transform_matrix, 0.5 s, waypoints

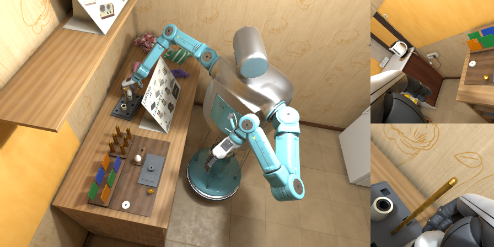R 359 -624 89, 0 0 -100, 71 -71 0, 26, tips 11 26 124, 25 66 125, 7 67 125. L 376 171 387, 0 0 -100, -100 0 0, 96, tips 15 12 123, 21 -106 124, 4 -106 125. Base. Camera 807 391 1271, -41 -41 -82, -77 63 7
right matrix: 0.706 0.708 0.000 0.359 0.708 -0.706 0.005 -0.624 0.003 -0.004 -1.000 0.089; gripper: 0.026; thumb: 0.011 0.026 0.124; index: 0.025 0.066 0.125; middle: 0.007 0.067 0.125
left matrix: 0.000 -1.000 0.000 0.376 -1.000 0.000 0.000 0.171 0.000 0.000 -1.000 0.387; gripper: 0.096; thumb: 0.015 0.012 0.123; index: 0.021 -0.106 0.124; middle: 0.004 -0.106 0.125
base: 0.000 0.000 0.000

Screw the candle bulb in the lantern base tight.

right matrix: 1.000 0.027 0.001 0.358 0.027 -1.000 0.003 -0.626 0.001 -0.003 -1.000 0.089; gripper: 0.009; thumb: 0.021 0.051 0.115; index: 0.022 0.056 0.122; middle: 0.006 0.053 0.119
left matrix: 0.000 -1.000 0.000 0.376 -1.000 0.000 0.000 0.171 0.000 0.000 -1.000 0.388
